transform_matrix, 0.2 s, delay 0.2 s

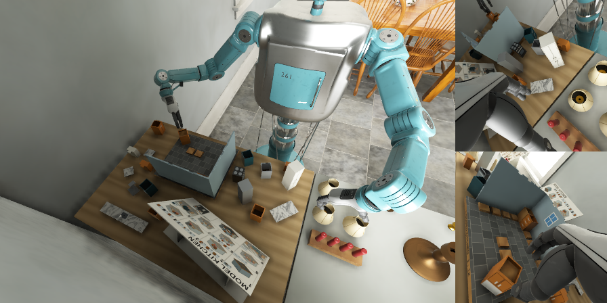R 341 -506 152, 14 9 -99, 72 67 17, 57, tips 15 11 125, 24 82 126, 6 82 126. L 564 269 273, 6 34 -94, 16 92 35, 96, tips 15 12 123, 21 -106 124, 4 -106 125. Base. Camera 879 60 917, -50 -27 -82, -40 91 -6
right matrix: -0.680 0.720 0.139 0.341 0.733 0.674 0.093 -0.506 -0.027 0.165 -0.986 0.152; gripper: 0.057; thumb: 0.015 0.011 0.125; index: 0.024 0.082 0.126; middle: 0.006 0.082 0.126
left matrix: -0.985 0.163 0.058 0.564 0.173 0.923 0.345 0.269 0.003 0.349 -0.937 0.273; gripper: 0.096; thumb: 0.015 0.012 0.123; index: 0.021 -0.106 0.124; middle: 0.004 -0.106 0.125
base: 0.000 0.000 0.000

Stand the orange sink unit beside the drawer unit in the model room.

right matrix: -0.707 0.698 0.118 0.341 0.708 0.698 0.110 -0.506 -0.005 0.161 -0.987 0.129; index: 0.024 0.083 0.126; middle: 0.006 0.083 0.126
left matrix: -0.985 0.163 0.058 0.564 0.173 0.923 0.344 0.270 0.003 0.349 -0.937 0.273
